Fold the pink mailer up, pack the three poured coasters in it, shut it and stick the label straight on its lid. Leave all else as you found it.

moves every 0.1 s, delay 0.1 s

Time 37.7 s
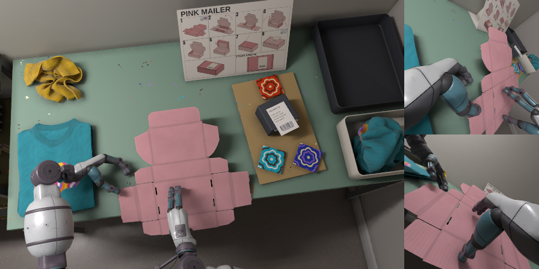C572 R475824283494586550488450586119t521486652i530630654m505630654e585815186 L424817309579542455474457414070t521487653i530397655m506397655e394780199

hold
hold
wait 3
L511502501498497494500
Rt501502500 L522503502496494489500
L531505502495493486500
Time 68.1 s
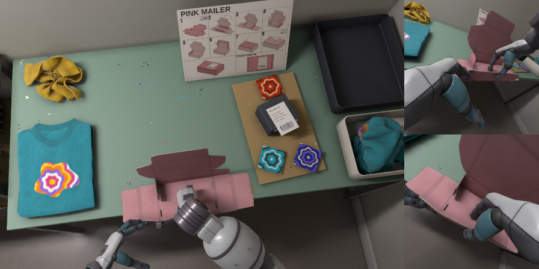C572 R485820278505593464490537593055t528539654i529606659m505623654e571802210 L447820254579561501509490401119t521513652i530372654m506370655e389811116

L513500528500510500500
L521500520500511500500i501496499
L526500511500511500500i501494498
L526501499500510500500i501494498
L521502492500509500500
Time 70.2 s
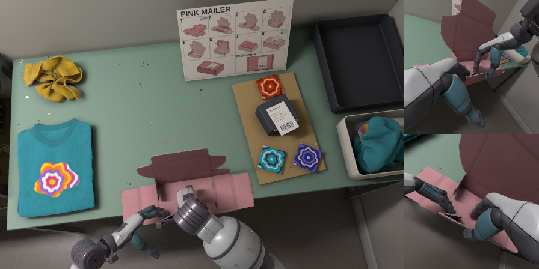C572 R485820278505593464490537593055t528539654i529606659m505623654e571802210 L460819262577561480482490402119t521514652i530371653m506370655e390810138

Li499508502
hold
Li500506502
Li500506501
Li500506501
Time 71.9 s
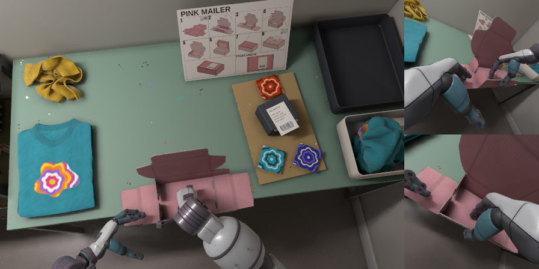C572 R485820278504593464490537593056t528538654i529606659m505623654e571802210 L440819260585553500507489401119t521514652i530374655m506370655e389811121

L470505470503492490500
L480504479502495494500
L491503490
L498501499500500499500
hold
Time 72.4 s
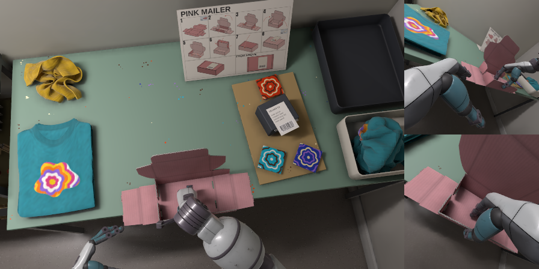C572 R485820278504593464490537593055t528539654i529606659m505623654e571802210 L426819247590541513518492402119t521513652i530370654m506370655e392811102

L501501501500500500500
L500501501
hold
hold
hold
hold
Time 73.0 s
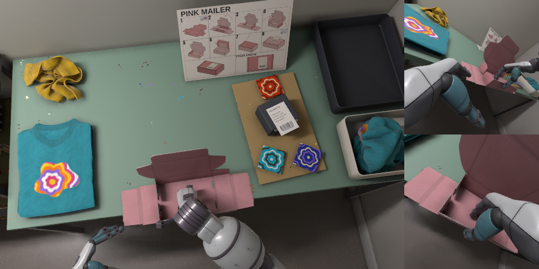C572 R485820278505593464490537593055t528539654i529606659m505623654e571802210 L426820248590540513518492402119t521513652i530370654m506370655e392811102

hold
hold
hold
L501500501
Le503502500
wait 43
L498509494500497500500
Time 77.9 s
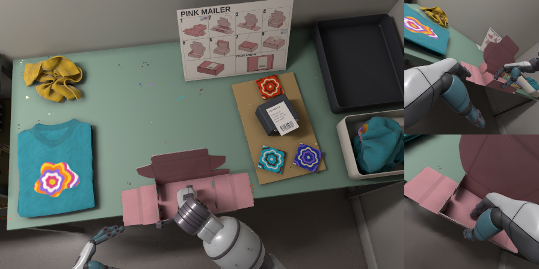C572 R485820278505593464490537593055t528539654i529606659m505623654e571802210 L427819248590540513518492402119t521513652i530370654m506370655e393812102

R500508498493500500500 L497519487501495500500
R500507498 L497529486501494500500
R500507498492499500500 L497533492501494500500
R499507499492499500500e499494506 L500531503500496500500
R499507499492499500500e502492509 L504523513
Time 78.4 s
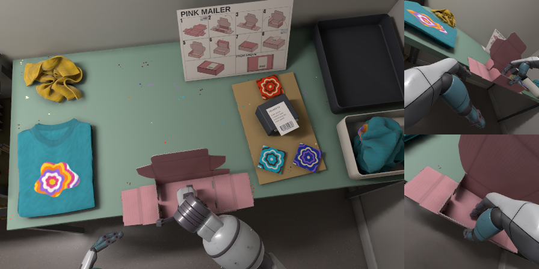C572 R485819278505592461490539591055t528539654i529606659m505623654e570802211 L425831243589540522526493404119t521513652i530370654m506370655e400813094

R500507499492500500500e503492509 L507514518
R500507498e502494507 L509508517
Re500496504 L510503515
R500507497494499500500 L510501513
L507501509
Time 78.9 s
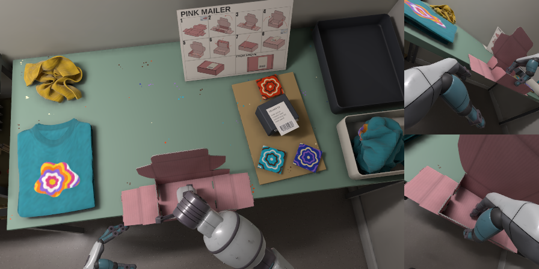C572 R485819279505591459491541591055t528539654i529606659m505622654e572798215 L430836251589540522527493404119t521513652i530370654m506370655e403816100

hold
hold
hold
hold
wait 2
L500490500
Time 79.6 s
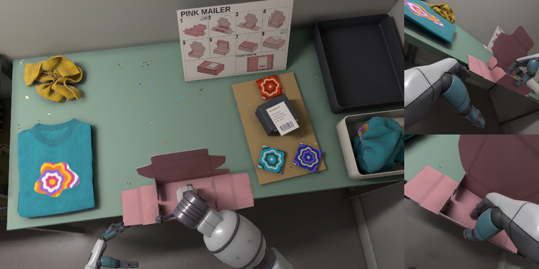C572 R485819279506591459490542590055t528539654i529606659m505622654e573798215 L431836253589540522527493404119t521513652i530370654m506370655e404817102

L501479501
L502472501
L505470501
L509470502
L512471503e499500504
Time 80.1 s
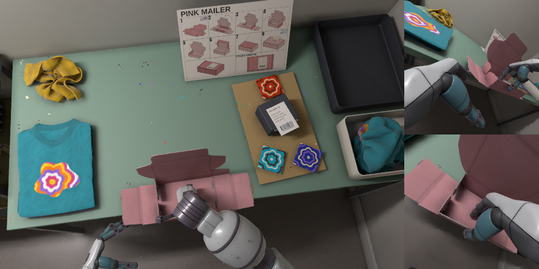C572 R485819279506591459490542590055t528539654i529606659m505622654e573798215 L432824253589541522527493404119t521513652i530370654m506370655e401816102

L515473503
L518475503
L521477503
L524479504
L526482505
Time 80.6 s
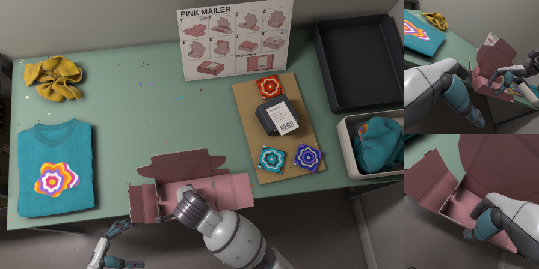C572 R485819279506591459490542590055t528539654i529606659m505622654e573798215 L441811254589540522527493404119t521513652i530370653m506370655e401816105

L528486505
L529490505
L530493505e518510509
L530496505
L527499504500500500500
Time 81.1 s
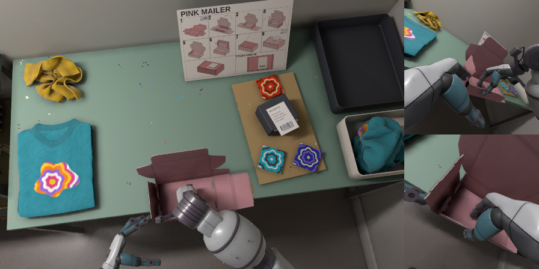C572 R485819279506591459490542590055t528539654i529606659m505622654e573798215 L456805256589540522527493404119t521513652i530370653m506370655e406819109

L517500503
Li500501500
hold
hold
Li500499500m502501500
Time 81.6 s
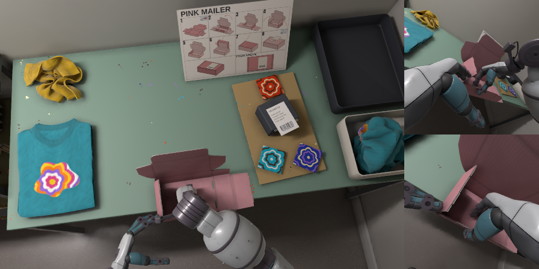C572 R485819279506591459490542590055t528539654i529606659m505622654e572798215 L461804257588541523528493404119t521513652i530371654m505369654e411821111

hold
hold
hold
hold
hold
Lm502502501
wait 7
L490500498t500493501i500501500m501503500
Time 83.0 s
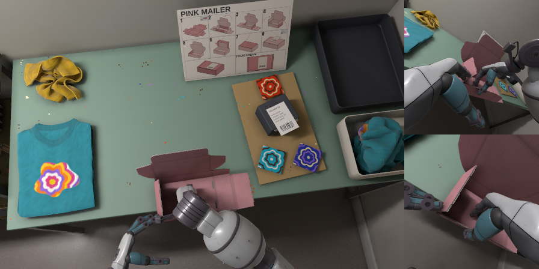C572 R485819279506591459490542590055t528539654i529606659m505622654e573798215 L461804257588541523528493404119t521513652i530370653m506369654e412821111

L479498494t500490501i500505501m500506500
L470497488t500488501i500508501m499508500
L468497485500501500500t500489501i500510501m499509500
L470496485500504504500t500490500i500510500m500510500
L474494489500507508500t500489500i500510500m500510500
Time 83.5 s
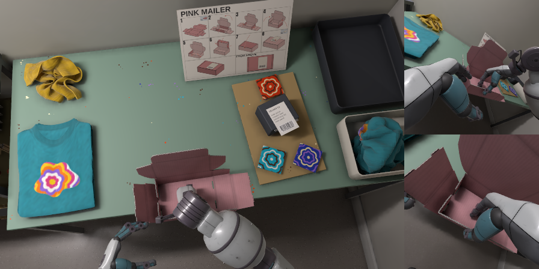C572 R485819279505591459490542590055t528539654i529606659m505622654e573798215 L450803251588541522527494404098t521498653i530381655m506380654e404818106

L480492498500510512500t500489500i500510500m500510500
L487492506500512514500t500489500i500510500m500511500
L491492510501513515500t500489500i500510500m500511500e466482533
L492493512501513515500t500490500i500510500m500511500
L493492512501513515500t500493500i500511500m500510500
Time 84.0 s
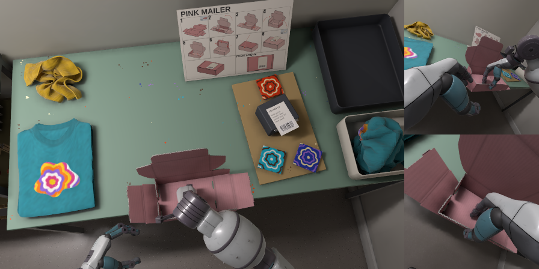C572 R485819279506591459490542590055t528539654i529606659m505622654e573798215 L441799251580560507509499400063t521481653i530397655m506397654e385808113

L493491512500513516500t500499500i500506500m500505500
L494492512500513516500t500499500i500505500m500505500
L495492512501512515500t500501500i500502500m500501500
L495492512501512515500t501491499i500507499m500503499
L494492512501513515500t500499500i500502500m500502500
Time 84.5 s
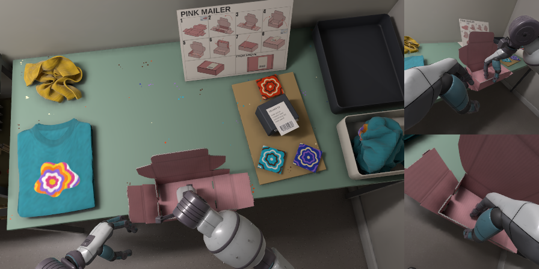C572 R485819279506591459490542590055t528539654i529606659m505622654e572798215 L438796256560580492486500401050t521477653i530407655m506406654e372797131

L494492512501513516500t500494499i500504499m500503499
L495493511500513515500t500502500i500499500m500501500
L495492511500512515500
L495493511501512515500i500498501m500500501
L495493512501513515500
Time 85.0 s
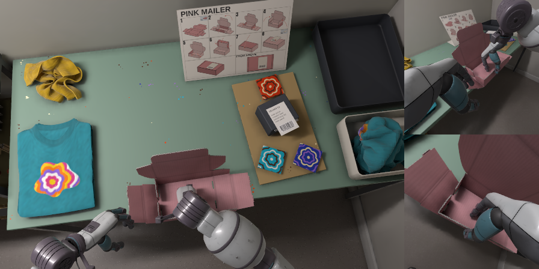C572 R485819279506591459490542590055t528539654i529606659m505622654e572798215 L434792261533593482465494406045t522474653i530410654m506408654e365786149

L495493511501513515500
L495493512501514514500
L495495512502515513500
L495495513502516512500
L494496513502516510500
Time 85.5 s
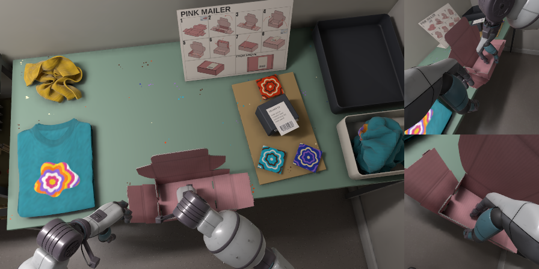C572 R485819279506591459490542590055t528539654i529606659m505622654e572798215 L430789266504598480445485418046t522475653i530409655m506409655e364778164

L493497514503518507500
L493498514503519505500
L493499514503519503500
L493499515502519501500
L493501515502519499500
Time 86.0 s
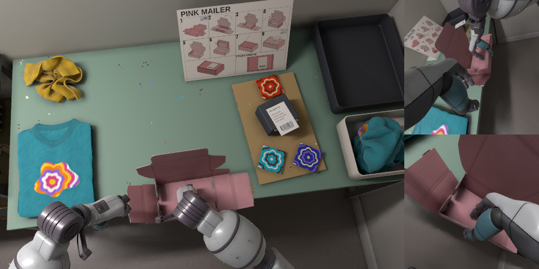C572 R485819279506591459490542590055t528539654i529606659m505622654e572798215 L426788274488598487423482438046t522475653i530409655m506409655e365773174

L492502515502519498500
L491503514503519496500
L491504514503519494500
L491507514503517492500
L490509514503516490500
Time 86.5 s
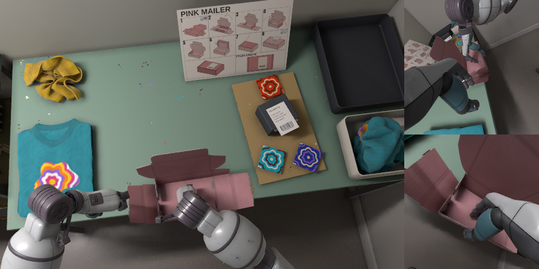C572 R485819279506591459490542590055t528539654i529606659m505622654e572798215 L422789281492600496406491467046t522475653i530409655m506409655e368771180

L489513512504513487500
L489516510504510485500
L489519507504507483500
L489520506504504481500
L489521505503501481500
